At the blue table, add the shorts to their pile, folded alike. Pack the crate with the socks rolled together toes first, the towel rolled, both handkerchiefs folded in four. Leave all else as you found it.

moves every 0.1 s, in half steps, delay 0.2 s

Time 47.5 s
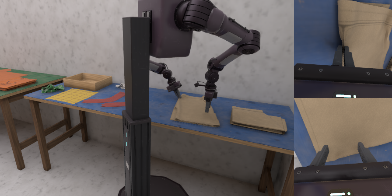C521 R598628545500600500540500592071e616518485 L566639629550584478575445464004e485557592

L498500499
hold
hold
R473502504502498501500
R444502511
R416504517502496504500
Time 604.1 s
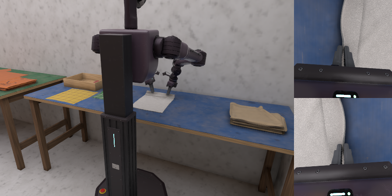C521 R543636645477596516540494592004e585550566 L513636658527596494460506408005e427548635

R494494485526500485500 L494492485528498492500
R496496489515500491500 L496498489518500494500
hold
R500502500 L498502499
hold
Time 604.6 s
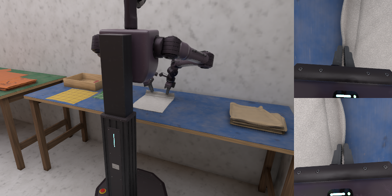C521 R541634642488593534538473588004e590551559 L511634655533593515462528412005e418549634

hold
R496500492512500495500 L496500492511500496500
R495500488522502489500 L495500488522500492500
R493500484526502488500 L493500484526500490500e467502493
R493500484526500488500 L494498485527500489500e469500493
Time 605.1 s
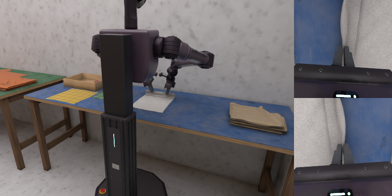C521 R541634642491592539537467587004e592552556 L511635654535592520463533413005e415549633

R494502485526500488500 L494502485527500489500
R494500485526500488500e512500476 L493502484526498490500
R493502484525500489500 L493502484525498492500
R493504484522502489500 L494504485523500491500
R493508484522502489500 L493508484523500491500
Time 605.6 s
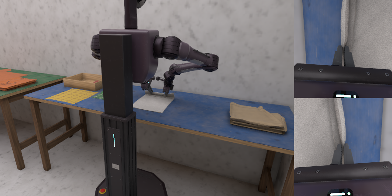C521 R539634638501580560532443576004e596553549 L509634650542580542468557424005e407551631

R491508485522500489500 L493510484523498491500
R493510484522500489500 L493510484523498491500
R494510485522502489500 L494510485520500491500
R498506490515502494500 L496506492514500493500
hold
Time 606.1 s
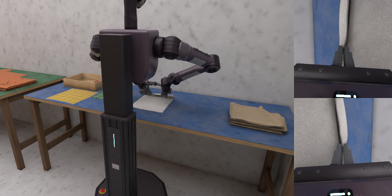C521 R538636634509567574526427563004e595554548 L508636646548566558473574438005e407552630

hold
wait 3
R498502499
L500500500
hold
hold
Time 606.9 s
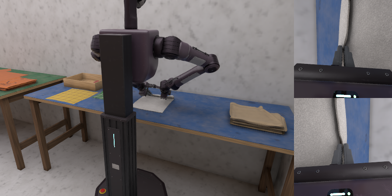C521 R537637633511563577526424559004e595554549 L507637646549563560475577441005e408552630

hold
R498502496501500498500 L498504496502500501500
R496504492 L496506492503500500500
R496506489504500498500 L496506492504500498500
R496506489 L496504492
R495506491504500498500 L496504492503500500500
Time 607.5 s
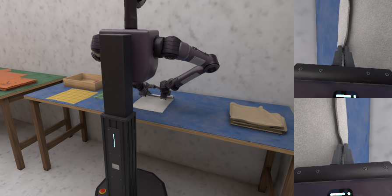C521 R537637632511562578525423558004e595554550 L507637645549562561475578442005e409553630

R495506491 L498506493504500498500
R498504493 L498504496
hold
hold
hold
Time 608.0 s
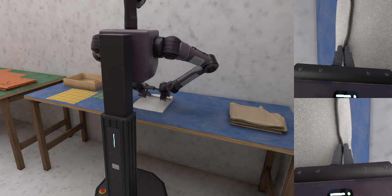C521 R536638630511561579524421557004e594555551 L507638644550560563476579444005e410553631

R498500499502500501511 L500500500500500500511
R500498500502500501517 L500500500500500500517
R498498496 L498498496
R495498491498500499515 L496496489500500500518
R492498481 L492498481499500502500e491504495
R490498474499500502500 L489500475497500500511e486512491
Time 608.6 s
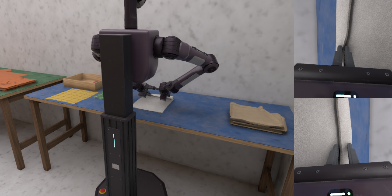C521 R536637630511561579524422557022e594555551 L506637643550560562475579443013e410553631

R491498480496500502500e507506482 L489500478496500502500e481508492
R492496488492500504503e512506473 L494494485492500504500
R495488493485500506500 L499486492485500506500
R497476497480500509500 L502478494480500509503
R500474500477500509500 L500474497477500509500
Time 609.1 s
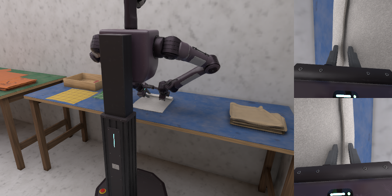C521 R534636626509566574527427562025e596555546 L505636639548566558473573438024e404554628

R502478501475500511503 L498478499475500511500
R505484504471498513500 L499484504471500513500
R508488506469498513500 L501488508467500515504
R507490511467500512500 L503490513469500516500
R507492516466500513504 L506490515469500516500
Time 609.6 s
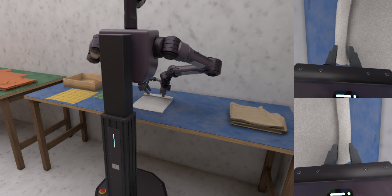C521 R534629627500583556533447578028e596558542 L505629640540583539467552422031e402556627

R508494519466500513500 L506492518467500515500
R508496519470500511500 L507496516470500514500e547482521
R504496511481500508500 L505498509482500509500
hold
L500500497
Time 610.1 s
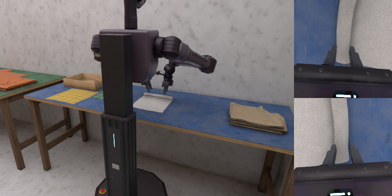C521 R537628632491594532538474589032e592557554 L507628644529594516462526411031e413553631

L500500497500500500500
hold
hold
hold
R502504504488500505500 L501504506487502503503
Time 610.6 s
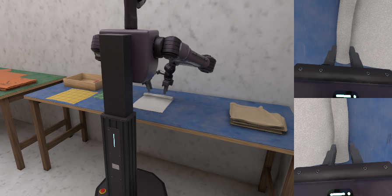C521 R537627632491594531538474589032e592556554 L507627644529595515462526411031e413553631

R504508511476500514503e482488534 L504508511474502507505
R504512514473500517500e480476543 L506510515468500510500
R505512509472500516505e479472545 L505512512468500510507
R503510505472500516500e473474545 L505512507470500509500e552488509
R501512506473500517506e467476546 L503512505470500509500e558478509
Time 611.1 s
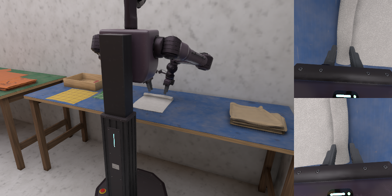C521 R538630634480597512540497592032e587552563 L508629647523597494460503408038e422552633

R501514506474500515500e463478548 L502514507472500508500e563478505
R503516505477500512500e459480547 L503516505475500508500e566478502
R503518503480500512500e455484546 L502520504478500508500e567482498
R502520501481500510500e450488542 L502520504481498508500e569486492
R502520501486500507500e452494536 L499520502485498506500e560494490
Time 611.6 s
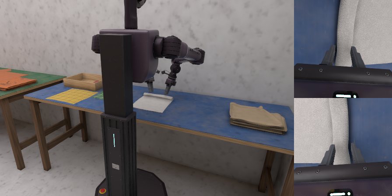C521 R538634636466594489538524589038e577547575 L509634649515594469461476411038e439547634

R500518500491500505500e460500527 L499518502490500502500e549500488
R498516499e473500517 L498518499494500501500e532502493
R498516499e485500509 L500516497e517500496
R498514499e491500505 L500514497e510500498
R500512497e492500504 L500512497e508502499
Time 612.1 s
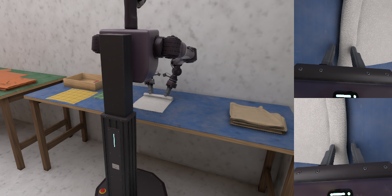C521 R539638637462591482537533587038e569546581 L509638650513591460463467413038e449546632

R500510497e495500503 Le506502499
hold
hold
hold
hold
R498500496500500500497 L498500496500500500497
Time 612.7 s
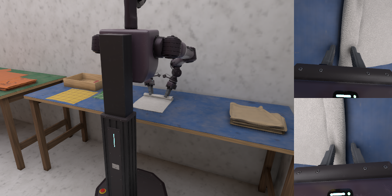C521 R539640636462591482537532587038e568546581 L509640650513591460463467413038e450546632

R498500493 L497500495
R498498493e507492498 L497500495e495490503
R498500493e507490498 L496500492e493488505
R496498492e506494499 L496498492
R496498492 L496500492500500500497
L498500493
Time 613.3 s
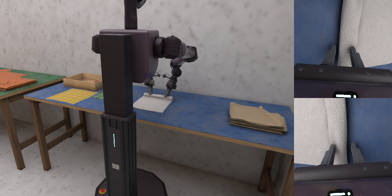C521 R538640635462591482537533587038e570545580 L509640649513591460463467413035e447545633

R498500493500500500497 L496500492500500500497
R496500492 L496498492
R496500492500500500497 L496498492500500500497
R495498493 L498500493
R497498495500500500497 L497500495500500500497
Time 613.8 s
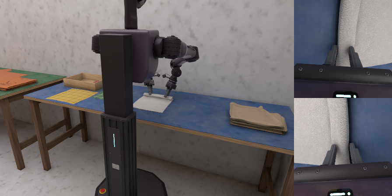C521 R538639634462591482537533587029e572545579 L508639647513591460463467413025e445545634

hold
R500500497500500500497 L498500496500500500497
hold
R500502497500500500497 L498500499500500500497
hold
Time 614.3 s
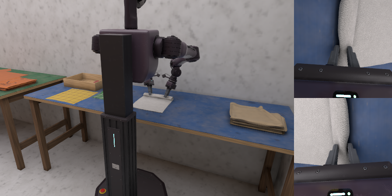C521 R537639633462591482537533587023e573544579 L508639646513591460463467413020e444545634

R500500497505500497497 L498502499506500499497
R500498497512500495500 L500500497511500496500
R498492496518500491497 L498492496519502492497
R497488495524500486500 L497488495528502492500
R496486492528500484497 L496486492530500489500
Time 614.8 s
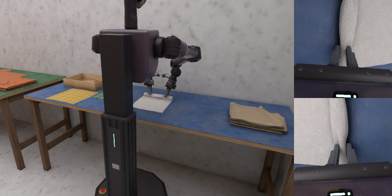C521 R537638633465593487538526589015e578544575 L508638646515593465462473412014e438544635

R496488492529500487500 L498486490530500489500
R496490492529500487497 L496490492530500489500
R495492488530500486500 L498490490530500489500
R493492486530500486497 L493492486530500489497
R494492485530500486500 L493494484530500489500
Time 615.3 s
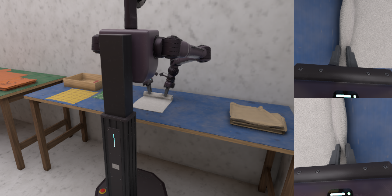C521 R536635631478597513539497592012e590543563 L507635645524597493460503408014e421543635

R494496485530500486500e523496469 L494498485530500489500
R494500485529500487500 L494500485530500489500
R493502486529500487500 L493502484531500487500e468504492
R493502484530500486500 L493502484531500487500
R491502482530500486500 L493502484529498487500
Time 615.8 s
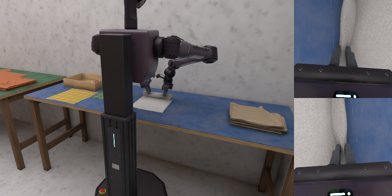C521 R535633628491591539537466587010e596543555 L506633641535592521462534414013e410544633

R491502482530500486500 L494502482529498487500
R493504484529502487500 L494504482530500489500
R494506485529502487500e501502496 L493506484529500490500
R491510485526500488500e494496513 L494508485527500489500
R491510485526500488500e486502527 L496510486526498488500
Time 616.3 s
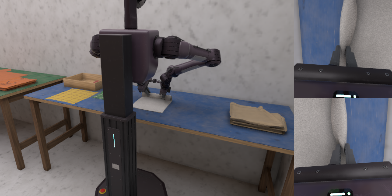C521 R533634624503578563532440573010e597546550 L504634636544578545468560427013e405547631

R493514486526502488500e473504545 L496514486525498489500
R497514487525502489500e454500571 L495514488525498492497
R501508493516502493500 L495508493518498494500
hold
hold
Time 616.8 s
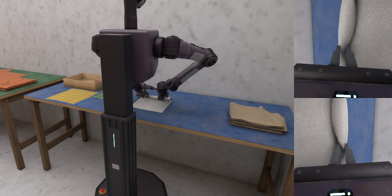C521 R531637620511562578524422558010e590546562 L502637633549562561474578442013e420546635

R498502499502500501500
R498502499 L501502498500500500497
L500502500
L498500499
hold
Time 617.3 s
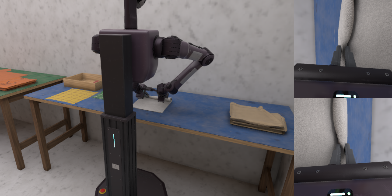C521 R532637620511560579524421557010e589546563 L502637633549560563475579444009e421546635

hold
R498500499500500500514 L498502499501500498515
hold
Re505506491 L501500498500500500500
Le487504497
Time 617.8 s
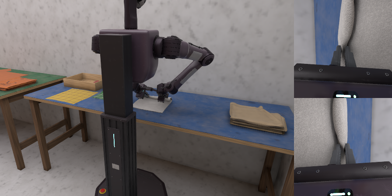C521 R531637620511560579524421557010e589546563 L502637633550560563476579444009e422546635

hold
hold
R500500497500500500505 L498500499500500500504
R498500493e504506493 L496500492e491504498
R495500488e503510490 L493500486e490508497
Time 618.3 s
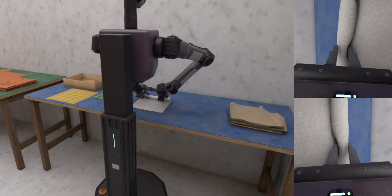C521 R531637620511560579524421557029e590547562 L502637633549560563475579443028e420546635

R491500480e502514491 L491500480498500499500e491512495
R489500473497500500500e502516488 L489500475497500500503e489516494
R491500477493500502500e513514475 L491500477495500503500e474516491
R495496488492500504503e524512458 L494496485492500504500e455510489
R495486493488500505500 L498486490488500505500
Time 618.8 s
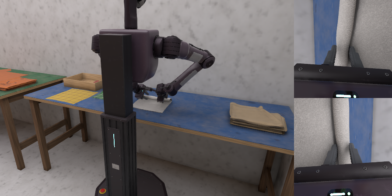C521 R530636615511562578525423558029e591551558 L500636629549562561475577442031e416550633

R495476496484500507505 L499476494482500506503
R497474497482500509500 L500474497481500508500
R500476497482498509500 L498476499482502509500e432534457
R500482500480498509500 L500484500481502508500
R503490503478500508500 L499490502480500509500
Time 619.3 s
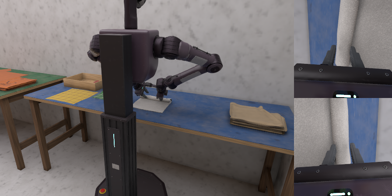C521 R528631614507573569530433568034e599555539 L500631627545573552471567432034e397555625

R507494504478500508504 L498492506478500511504
R506492508474500510500 L501492508474500512500
R507492511470500511500 L504492511470500514500
R507494514469500513500 L506494515470500514500
R507494516469500513504 L509494518470500514504
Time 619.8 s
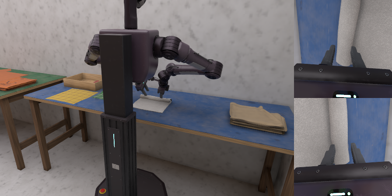C521 R530627616499586551535452581038e595562540 L500627629538586534465548419038e400560624

R509496520467500512500e485480555 L510494519469500516500
R508498522470500511500e488468555 L509496520470500514500
R504498514481500508500e494474536 L507498514481500508500
hold
R500500497
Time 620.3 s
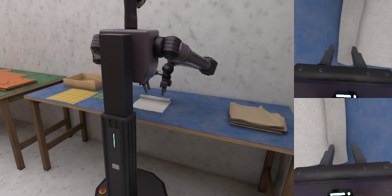C521 R532626622488596525539481590042e592557553 L503626634526596509462519410042e411558629

hold
hold
hold
L500502500
hold
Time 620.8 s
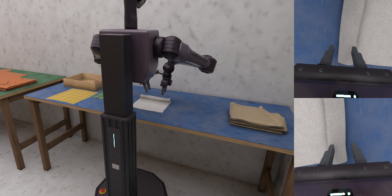C521 R532626622488596524539483590042e592557553 L503626634526596508461518409042e411558629

hold
R500510500488500505500e496490515 L499510502486500504500e515484510
R500516500476500514503e491480529 L500516503474500510503e530474517
R499518502472500516500e488476534 L502518504470500511500e537474518
R500518500472500516500e485478537 L502518501468500510500e540478515
R500518497473500514500e481480539 L500518500470500509500e541478513
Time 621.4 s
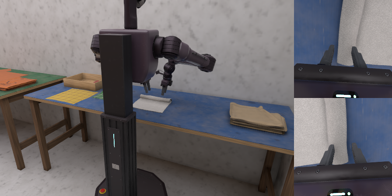C521 R532628622482598512540496592042e590553558 L503628635521598495461504408042e417554632

R500518497473500514500e477482538 L500518500471500510500e545480511
R500518500476500514500e474482538 L500518500475500508500e548482508
R500520500478500511500e472484537 L502522501478500508500e549488504
R500522500482500509500e469490534 L499522502481500508500e550492505
R500522500485500506500e470496530 L498522499485500506500e543494502
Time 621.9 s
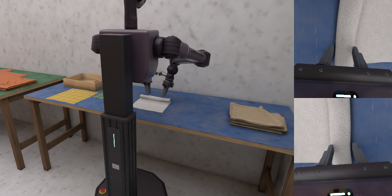C521 R533633622469594488538524589045e584549568 L503633636513594469462476411045e429549634

R500520500492500504500e478498521 L500518500492500504500e528496500
R498518499e488498511 L498518499e517498501
R500514497500500500500e494496508 L498516499e510498500
R500512497e495496506 L498512499e509496502
hold
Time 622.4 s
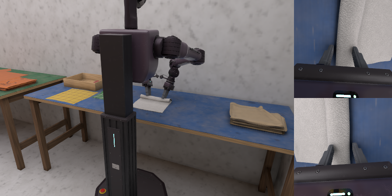C521 R533638622465591479537534586045e580548573 L503638636509591460463466414045e436548634

hold
L500502497
hold
L498502499
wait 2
R498504496
hold
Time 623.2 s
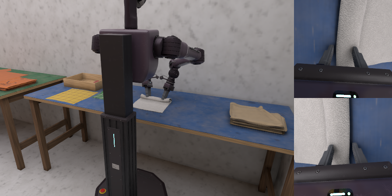C521 R533639622465591479537534586045e580547573 L503640636509591460463466414045e436547634

hold
hold
R498500496500500500497 L497500495500500500497
R498500493e500492503 L496500492e499492504
R498500493 L496500492e497488503
R498500493 L498498493e502492504
